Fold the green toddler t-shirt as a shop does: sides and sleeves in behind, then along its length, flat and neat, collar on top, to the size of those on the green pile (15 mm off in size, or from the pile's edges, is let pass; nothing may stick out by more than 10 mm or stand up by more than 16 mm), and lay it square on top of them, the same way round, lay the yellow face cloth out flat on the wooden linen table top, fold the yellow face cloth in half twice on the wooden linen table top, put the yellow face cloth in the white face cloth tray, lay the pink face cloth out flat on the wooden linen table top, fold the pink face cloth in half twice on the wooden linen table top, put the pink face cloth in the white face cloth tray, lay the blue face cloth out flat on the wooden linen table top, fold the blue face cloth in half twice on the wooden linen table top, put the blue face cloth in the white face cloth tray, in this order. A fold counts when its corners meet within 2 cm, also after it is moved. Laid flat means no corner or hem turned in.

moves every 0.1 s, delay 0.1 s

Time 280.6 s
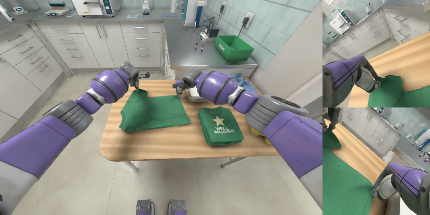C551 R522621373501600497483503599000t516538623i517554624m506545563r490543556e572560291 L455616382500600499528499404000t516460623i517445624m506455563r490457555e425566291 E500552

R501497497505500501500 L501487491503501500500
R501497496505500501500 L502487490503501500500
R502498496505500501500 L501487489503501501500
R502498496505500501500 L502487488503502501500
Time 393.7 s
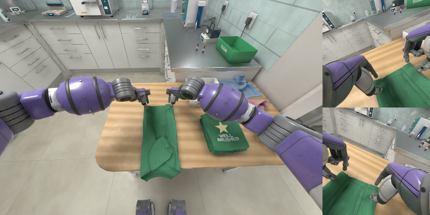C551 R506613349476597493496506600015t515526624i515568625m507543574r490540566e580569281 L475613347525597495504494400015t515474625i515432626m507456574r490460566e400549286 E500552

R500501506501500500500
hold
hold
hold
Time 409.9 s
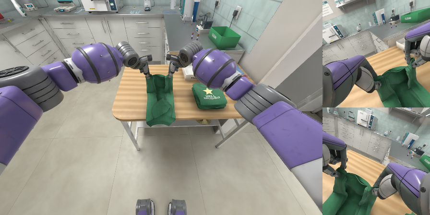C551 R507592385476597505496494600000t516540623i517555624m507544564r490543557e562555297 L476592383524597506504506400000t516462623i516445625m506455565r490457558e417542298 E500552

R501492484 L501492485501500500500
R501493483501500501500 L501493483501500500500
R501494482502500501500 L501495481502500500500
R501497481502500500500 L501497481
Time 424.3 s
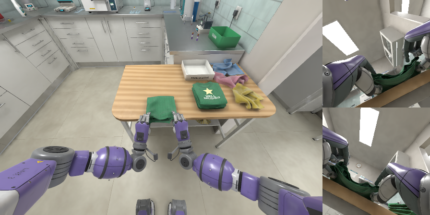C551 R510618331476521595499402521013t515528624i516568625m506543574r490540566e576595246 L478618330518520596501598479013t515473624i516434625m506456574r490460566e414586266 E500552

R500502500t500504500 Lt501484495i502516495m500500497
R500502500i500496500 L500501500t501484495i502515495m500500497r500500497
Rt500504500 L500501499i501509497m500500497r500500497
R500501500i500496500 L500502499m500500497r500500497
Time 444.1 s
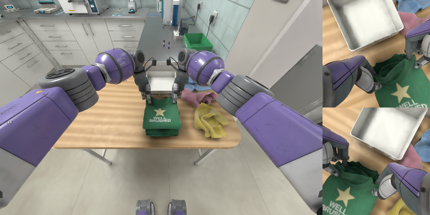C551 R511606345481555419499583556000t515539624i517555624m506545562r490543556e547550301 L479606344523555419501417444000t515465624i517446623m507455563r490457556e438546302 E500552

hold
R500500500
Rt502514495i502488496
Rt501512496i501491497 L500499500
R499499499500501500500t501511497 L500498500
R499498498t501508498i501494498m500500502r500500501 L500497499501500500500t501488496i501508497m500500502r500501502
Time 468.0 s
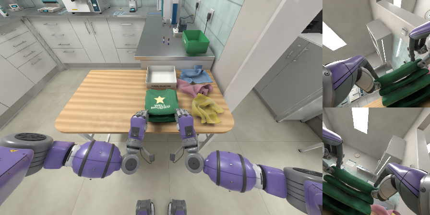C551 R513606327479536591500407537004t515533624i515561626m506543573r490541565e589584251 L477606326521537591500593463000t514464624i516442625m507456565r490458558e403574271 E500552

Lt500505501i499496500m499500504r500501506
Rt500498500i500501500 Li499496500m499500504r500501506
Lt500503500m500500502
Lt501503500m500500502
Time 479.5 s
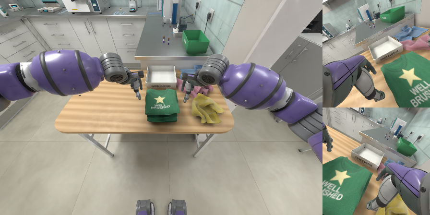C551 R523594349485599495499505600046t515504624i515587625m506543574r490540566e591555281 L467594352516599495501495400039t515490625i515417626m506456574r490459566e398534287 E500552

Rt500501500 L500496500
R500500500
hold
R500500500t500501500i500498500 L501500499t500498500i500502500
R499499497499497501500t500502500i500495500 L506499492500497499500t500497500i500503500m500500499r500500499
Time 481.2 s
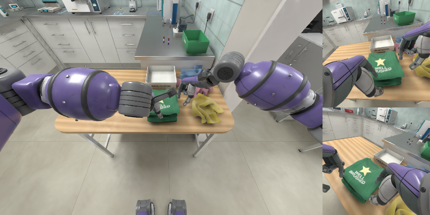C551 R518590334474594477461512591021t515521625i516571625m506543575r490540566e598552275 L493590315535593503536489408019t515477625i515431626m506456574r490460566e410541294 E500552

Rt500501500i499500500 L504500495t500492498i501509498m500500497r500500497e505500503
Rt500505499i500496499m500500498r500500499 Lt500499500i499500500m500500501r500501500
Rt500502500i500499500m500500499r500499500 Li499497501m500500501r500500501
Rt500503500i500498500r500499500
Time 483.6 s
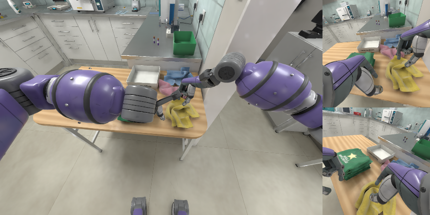C551 R518589333473593476460512591016t515525624i515568625m506543574r490541566e598552275 L494590314536593502537488408015t515474625i515432626m506457574r490460566e411541295 E500552

B501460511
B501461511
B502463510
B502465510
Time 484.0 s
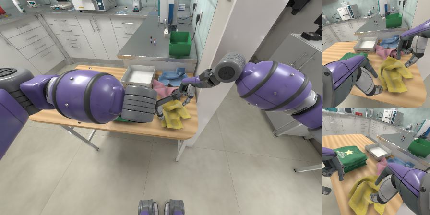C551 R518589333473593476460512591016t515525624i515568625m506543574r490541566e598552275 L494589314536593502537488408015t515474625i515432626m506457574r490460566e411541295 E500552

B501467509
B501469509
B501471508
B501475507
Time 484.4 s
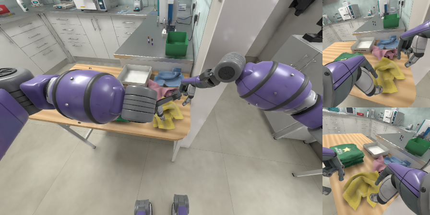C551 R518589333473593476460512591016t515525624i515568625m506543574r490541566e597552275 L494589314536593503537488408015t515474625i515432626m506457574r490460566e409541295 E500552

B501478506
B501481505
B500485504
B500488503
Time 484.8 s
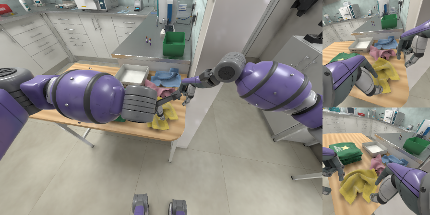C551 R518589333473593476460512591016t515525624i515568625m506543574r490541566e597552275 L494589314536593502537488408015t515474625i515432626m506457574r490460566e410541295 E500552

B500492502
B500495501
hold
hold
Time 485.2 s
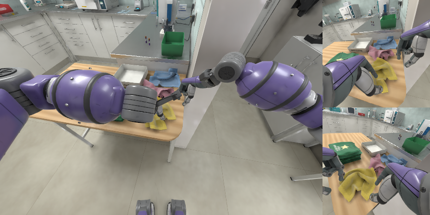C551 R518589333473593476460512591016t515525624i515568625m506543574r490541566e598552275 L494589314536593502537488408015t515474625i515432626m506457574r490460566e411541295 E500552

hold
R497507499502500501500 L502507501502500501500
R494515498504500502500 L505515502504500502500
R492523497506500502500 L507523503506500502500
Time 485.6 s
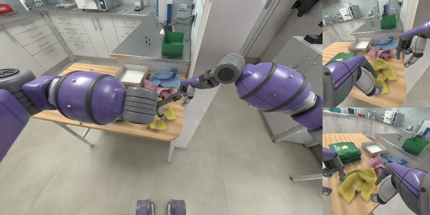C551 R517591333473593477459510591016t515525624i515568625m506543574r490541566e598553274 L494591314535594504537490408015t515474625i515432626m506457574r490460566e411541295 E500552

R492526497507500503500 L507526503507500502500
R491530496508500504500 L506530503508500503500e514517501
R493531496508500504500 L505531502508500503500e515516501
R495533497508500504500 L504533501508499503500e515519499
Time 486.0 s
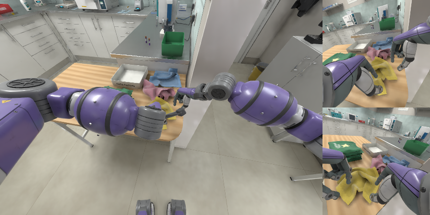C551 R513602332468594487459499591016t515525624i515568625m506543574r490541566e598559271 L497602316531594513537501407015t515474625i515432626m506457574r490460566e416548296 E500552

R497533498508500503500 L503532500508499503500e514520498
R498531499506500502500 L502530500506500502500e510518497
R499529499 L500529500e505515496
R500524500 L500524500
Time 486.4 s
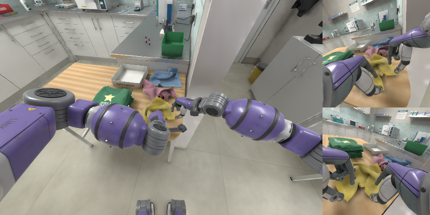C551 R512615331465594495459490591016t515525624i515568625m506543574r490541566e598565265 L498615317528593522537510408015t515474625i515432626m506457574r490460566e421555295 E500552

R500519500 L500519500
R500512500 L500511500
hold
hold
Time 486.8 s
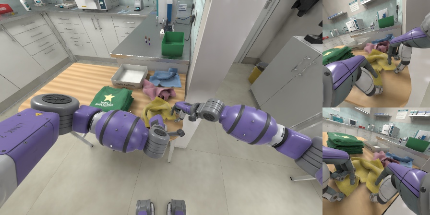C551 R512622331465594495459489591016t515525624i515568625m506543574r490541566e596569264 L498621317528593522537511408015t515474625i515432626m506457574r490460566e422560293 E500552

hold
L500501500
R500501500
R499502500 L500502500
R499503500 L501502500
R499503500
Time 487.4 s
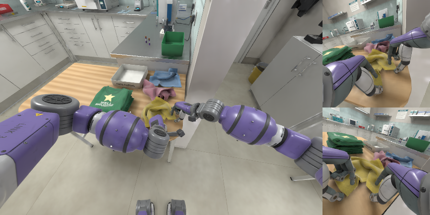C551 R512622331465594495459489591016t515525624i515568625m506543574r490541566e596569264 L498622317528593522537511408015t515474625i515432626m506457574r490460566e422560293 E500552

Lt499501500
L500502501
hold
L500503501
Rt499500501
Rt500501500 L500502500t500499500i500501499
R500503499t500505499i501495499m500500499r500500499
R501503498t501511498i502490498m500500497r500500497 L500502499i500502500
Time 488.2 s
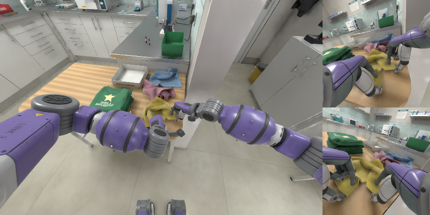C551 R512622332465594495459490591015t515525624i515568625m506543574r490541566e596569264 L498622317528593522537510408014t515474624i515433625m506457574r490460566e422560293 E500552

Rt501516496i502485496 L501503499t501495499i501506499m500500499r500500499
R501502499t500511497i501490497m500500497r500500497 L501502499t501491498i502511498m500500497r500500497
R500501499t500507498i501493498m500500497r500500497 L501502499t501485496i502516495m500500497
R500501498t500499501i500501501m500500497 L501502498t501486496i502513496m500500497r500500497
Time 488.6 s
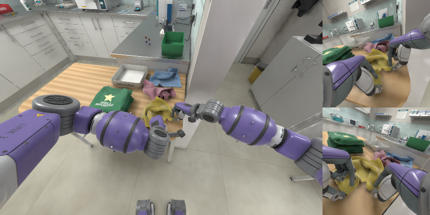C551 R512623331465594495459490591000t516538621i517556622m507543571r490541562e596569264 L498622316528593522537510408004t516467623i517441624m506457572r490460564e423560293 E500552

R500502498t500498501i500502501m500500497r500500497 Lt500495499i500504499m500500497r500500497
R500503498t499499501i499501501m500500497 L501501498t500501501i500498501m500500497
R500504498t500501500i500499500m500500497r500501497 L501502498i500499501m500500497r500500497
R501504498t500503500i500497500m500500497 Lt500499500i500501500m500500497
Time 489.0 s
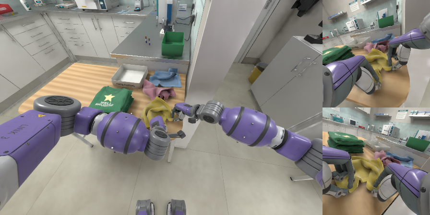C551 R512623330465594496459489591000t516538622i516557623m507543567r490541559e596570263 L498622315528593522537511408000t516463622i517444623m506456568r490460561e423561293 E500552

R501503498t500504499i501494499r500501498 L501502499t500498500i500503500m500500497r500499497
R501503498t500506499i501492498m500501498r500501498 L501503499t500496499i500505499m500500497
R501504497t500508498i501490497 L501503498t501495499i501507498r500499498
Rt500510497i502488496m500501499r500501499 L501502498t500492498i501509497m500499498r500499498
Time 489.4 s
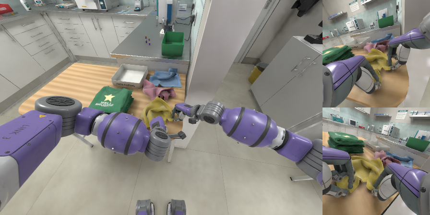C551 R512623330465593496459489591000t516540622i516557624m507544564r490542556e597569263 L499623315528593522538511408000t516462622i517445624m507456565r490459558e423561293 E500552

R501504497 L501502498t501491497i502510496
Rt500510496i502487495 L501503498t501490496i502512495r500499499
Li502513495
R501503498
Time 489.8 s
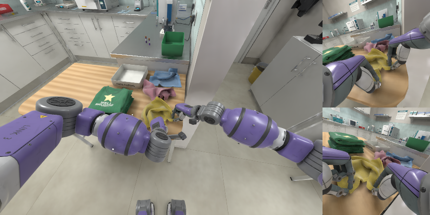C551 R512623329465593496459489591000t516541622i516557624m507545563r490543556e597569262 L499623314528593522538511408000t516460622i517445624m507455563r490458556e424562293 E500552

Lt501490497
hold
hold
Lt501489496i502513495
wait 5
R501499499 L500497500
R501493499 L500491500
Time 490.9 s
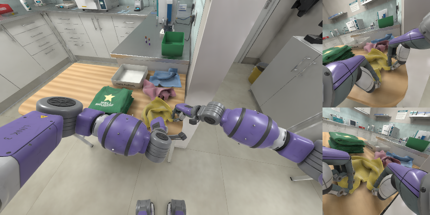C551 R512623329465593496459489591000t516540622i516557624m507545563r490543556e597569262 L499623314528593522538511408000t515460622i516446624m507455563r490457556e424562293 E500552

R500486500499501500500 L500485501i502510496
R500481501t500506498i501492497m500500499 L499482501500501499500t501496499i501505498m500499499
R502479499498503500500t500501500i501496499 L497479501499503498500t501494498i501508497e489485503
R503479498498504500500 L495478502499504497500t500504502i499496502m500501511r500502510e484482502
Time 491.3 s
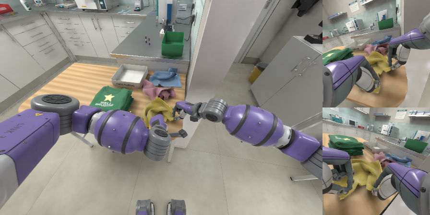C551 R513616329465593495461491592000t516540623i516557624m507545563r490543556e599567263 L499615314530593521536510407000t515459622i517448623m507455562r490457556e421558294 E500552

R502486499m500500501r500500501 L496486502499503497500t500501502i499498502
R501494500t500503499 L498495501i500500502
Lt500498501i500503500r500500503
Lt500497500
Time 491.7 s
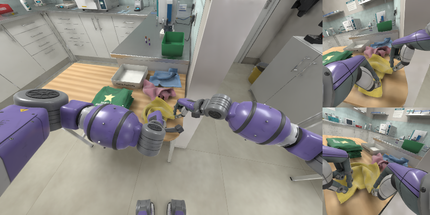C551 R513612328464593495463491593000t516539623i517556624m507545563r490543556e599566263 L498612315533592519534508406000t515460624i516446626m507456574r490459565e418555294 E500552

Ri500496499 Lt501493498i501508497r500500499
Lt502487495i503514495m500500497r500500497
Lt502487495i503514495
L499500501499500501500t501492497i501509497m500500498r500500499
Rt500504499 L498501503498501502500t500500499i498501499m500500502r500500502
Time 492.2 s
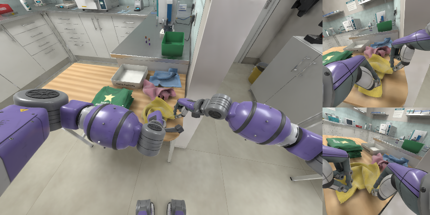C551 R513612328464593495463491593000t516539623i516556624m507545563r490543556e599566263 L498612315533592520534508406000t515458624i519449626m507456572r490459564e418555294 E500552

L497501504497502503500t500510500i498490500m500500503
L496502504496502504500t500504500i499494500
L496504504496502505500t500508500i499491500r500500501
L497506504496502505500t500504500i499496500
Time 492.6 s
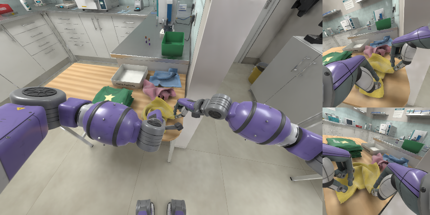C551 R513612328464593495463491593000t516539623i516556624m507545563r490543556e599566263 L496612316530594515531505405000t515464624i516443625m507456574r490459565e417553294 E500552

L499507502496502505500t500508500i499492500
L500508502496502504500t500509500i499491500
L500511501
L500514500
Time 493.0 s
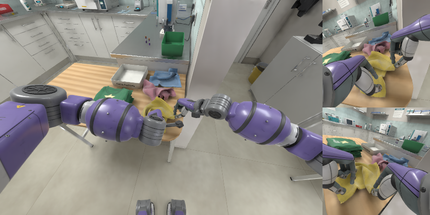C551 R513612328464593495463491593000t516539623i516556624m507545563r490543556e599566263 L495615317523597509529502404012t515472624i515435625m507456574r490459566e418553295 E500552

L500515499e503505499
L500513500i500499500
Lt500500501
hold
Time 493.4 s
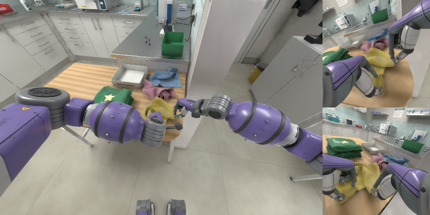C551 R513612328464593495463491593000t516539623i516556624m507545563r490543556e599566263 L495621317523597508528501404018t515476624i515431625m507456574r490459566e419555294 E500552

L500500500
hold
Li500501500
L500501500
L500502500
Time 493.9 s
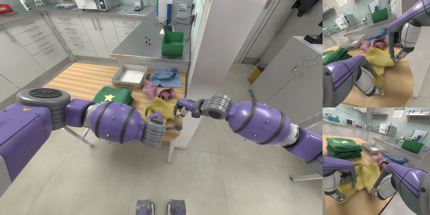C551 R513612328464593495463491593000t516539623i516556624m507545563r490543556e599566263 L495621317523597508528502404017t515476625i515431625m507456574r490459566e419555294 E500552

L501503500
L501503500
L501503500
L500503500t501500500
hold
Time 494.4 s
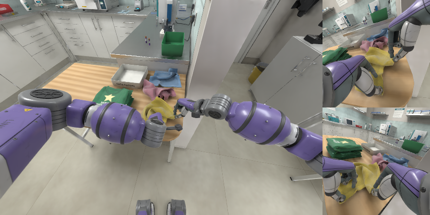C551 R513612329464593495463491593000t516539623i516556624m507545563r490543556e599566263 L496622317523597508528501404017t514475625i515431625m507456574r490459566e419555294 E500552

L500503500500500501500
hold
Lt501499500
Lt501494499i500505499m500500499r500500499
Lt501490498i501509498m500500497r500500497
Lt501489498i501510498
